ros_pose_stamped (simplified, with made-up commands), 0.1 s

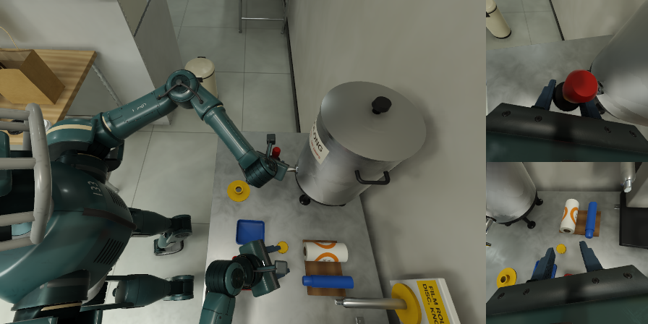R 533 -132 189, 67 13 -73, 18 -98 0, 48. L 590 180 162, 40 54 -74, 80 -59 0, 43. Base. Camera 421 -180 839, 8 48 -87, 99 -14 1
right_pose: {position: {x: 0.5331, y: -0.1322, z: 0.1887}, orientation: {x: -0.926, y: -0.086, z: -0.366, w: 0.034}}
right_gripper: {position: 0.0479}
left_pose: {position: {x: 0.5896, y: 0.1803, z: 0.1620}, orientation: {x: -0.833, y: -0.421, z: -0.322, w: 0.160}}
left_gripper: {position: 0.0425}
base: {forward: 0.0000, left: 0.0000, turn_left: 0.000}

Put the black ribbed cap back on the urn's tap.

right_pose: {position: {x: 0.5330, y: -0.1320, z: 0.1887}, orientation: {x: -0.926, y: -0.086, z: -0.366, w: 0.034}}
left_pose: {position: {x: 0.5932, y: 0.1770, z: 0.1620}, orientation: {x: -0.904, y: -0.232, z: -0.350, w: 0.082}}
left_gripper: {position: 0.0330}
base: {forward: 0.0000, left: 0.0001, turn_left: 0.000}
